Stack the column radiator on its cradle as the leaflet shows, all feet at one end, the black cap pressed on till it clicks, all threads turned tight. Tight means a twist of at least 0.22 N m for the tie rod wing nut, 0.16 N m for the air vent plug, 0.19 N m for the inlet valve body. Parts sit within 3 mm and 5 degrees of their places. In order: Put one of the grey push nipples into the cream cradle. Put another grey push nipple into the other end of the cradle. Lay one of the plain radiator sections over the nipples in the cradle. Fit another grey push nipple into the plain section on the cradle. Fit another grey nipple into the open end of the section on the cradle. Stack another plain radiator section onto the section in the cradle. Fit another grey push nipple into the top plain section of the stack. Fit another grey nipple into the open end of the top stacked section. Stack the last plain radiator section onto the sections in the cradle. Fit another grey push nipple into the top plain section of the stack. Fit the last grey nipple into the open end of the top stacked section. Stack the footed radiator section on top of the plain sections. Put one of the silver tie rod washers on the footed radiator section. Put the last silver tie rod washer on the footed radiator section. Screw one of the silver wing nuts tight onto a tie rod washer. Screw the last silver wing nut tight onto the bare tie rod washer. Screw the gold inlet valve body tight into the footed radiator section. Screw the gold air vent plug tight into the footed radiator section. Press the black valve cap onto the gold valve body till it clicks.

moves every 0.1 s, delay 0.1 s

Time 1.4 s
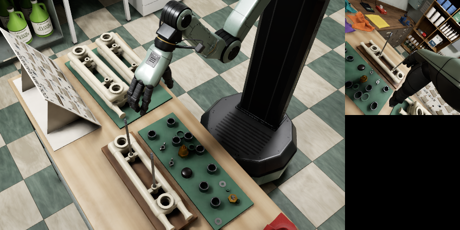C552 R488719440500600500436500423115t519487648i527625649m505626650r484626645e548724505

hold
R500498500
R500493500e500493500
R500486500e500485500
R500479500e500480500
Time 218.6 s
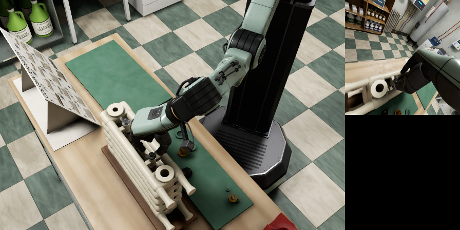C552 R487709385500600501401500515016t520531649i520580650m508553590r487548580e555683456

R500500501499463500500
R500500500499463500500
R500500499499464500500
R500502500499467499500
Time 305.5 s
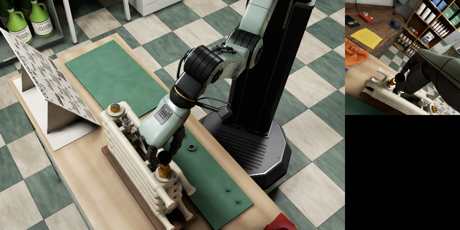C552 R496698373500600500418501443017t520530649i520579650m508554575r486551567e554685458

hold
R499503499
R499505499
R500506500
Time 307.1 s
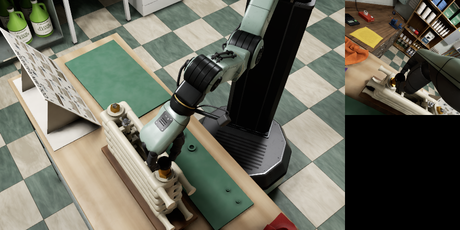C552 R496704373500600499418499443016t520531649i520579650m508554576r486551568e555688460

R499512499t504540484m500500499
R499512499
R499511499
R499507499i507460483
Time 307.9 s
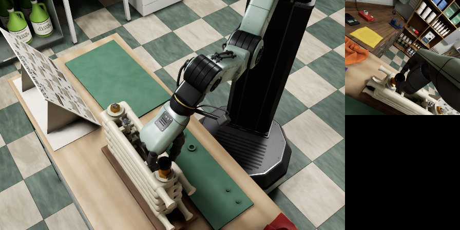C552 R496704373500600500418500443016t520531648i521579650m509554575r486551567e555688460

R500497499
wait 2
R500499499
R500500499t502531490i505470489
Rt501511498i502489498
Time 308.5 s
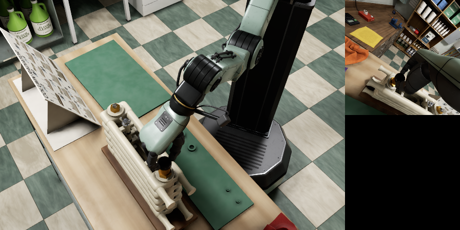C552 R496704373500600500418500443016t520531649i521579650m509554575r486551567e555687460

R500500499t500499500i500501500
hold
hold
R500501500t500501500i500501500
Rt501499500i500503500
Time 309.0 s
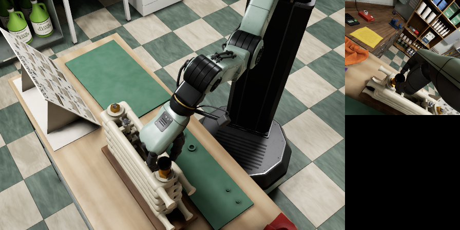C552 R496703373500600500418500443020t520528649i521581650m509554575r486551567e555687460

Rt500496499i499506499m500499504r500499504
Rt500492499i499508499m500499507r500499506
Rt499494500m500500507r500499506
Rt500498500m499500507r500499506
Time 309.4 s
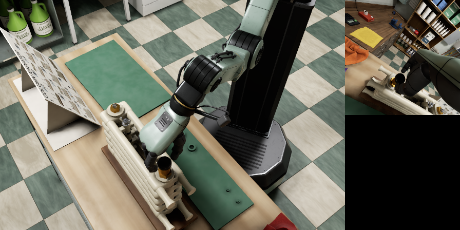C552 R496704373500600500418500443029t520523648i520588650m509553581r486550572e555688460

Rm499500507r500499506
R500498500r500499505
R500488500r500499503
R501477502t500498500i500503500m500500502
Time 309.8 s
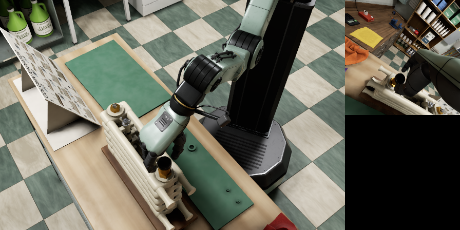C552 R496703373500600500418500443030t520522648i520590650m508553588r486549579e555687460

R506470509t500494500i500506500
R512470518498500501500t500491500i500509500
R519480529497500502500t500489500i500510500
R524493538496500503500t500490500i500510500
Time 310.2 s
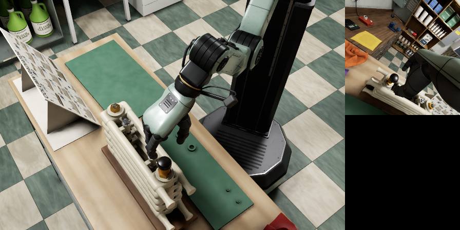C552 R499691378498600497418497443041t520515648i520598650m508553590r486548580e555687459

R526500541496500503500
R527501541496500502500
R522501534497500502500
R516502525498499501500
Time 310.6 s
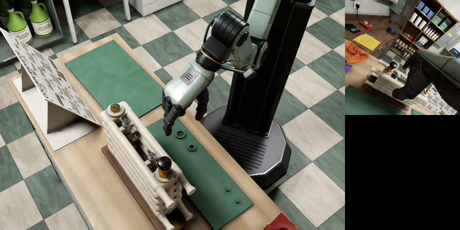C552 R510690395493599489418488443053t520507648i520606650m508553590r486548580e562699471

R509502514
R503501506501500500500
hold
hold
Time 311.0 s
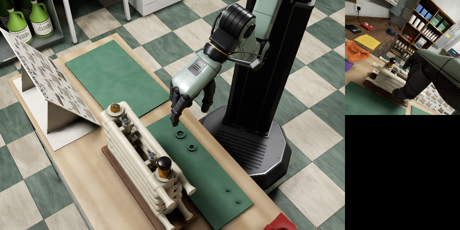C552 R513690400492599488419487443053t520507648i520606650m508553590r486548580e565704477

hold
hold
R500500500
hold
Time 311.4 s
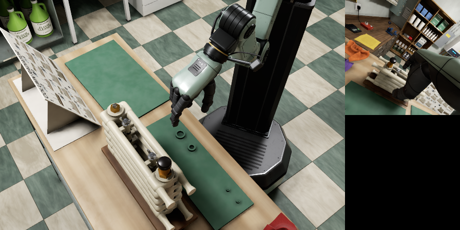C552 R513690400492599489419487443053t520507648i520606650m508553590r486548580e565704476

hold
hold
hold
hold
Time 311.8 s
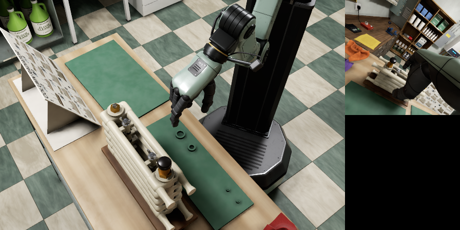C552 R513690400492599489419487443053t520507648i520606650m508553590r486548580e565704476

done
